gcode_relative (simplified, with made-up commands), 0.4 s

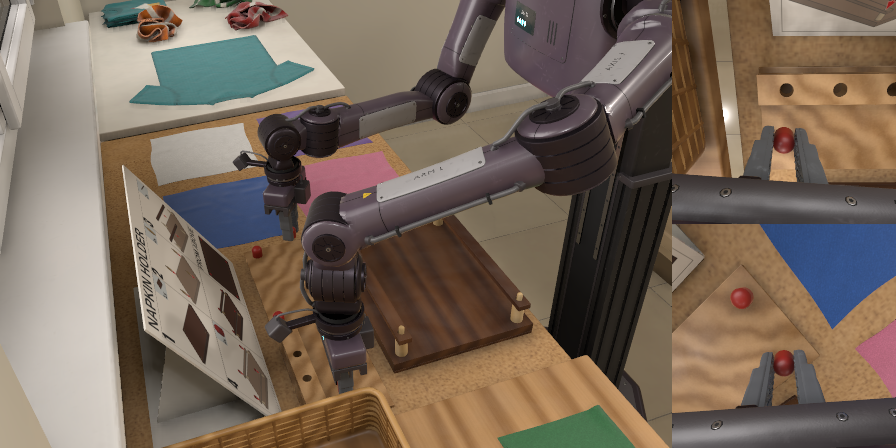R 553 -138 51, 0 0 -100, -57 -82 0, 19. L 582 270 54, 0 0 -100, -9 -100 0, 19. Base. Camera 763 900 814, -23 -78 -58, -95 32 -5

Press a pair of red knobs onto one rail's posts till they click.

T1 G91 G1 X-47.9 Y9.0 Z48.5 A0.0 B0.0 C0.0 S0.1
T2 G91 G1 X-53.7 Y-9.1 Z46.9 A-0.2 B-0.2 C-5.5 S0.0
